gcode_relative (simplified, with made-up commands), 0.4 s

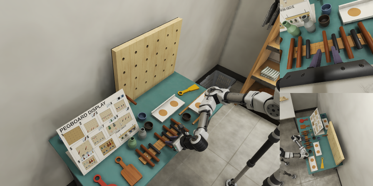R 655 189 802, 69 -19 -70, -27 -96 0, 33. Base. Camera 503 830 1801, 34 -63 -70, -87 -49 1

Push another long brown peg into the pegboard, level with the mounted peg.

G91 G1 X0.6 Y1.6 Z-29.4 A0.0 B0.0 C-0.6 S32.7
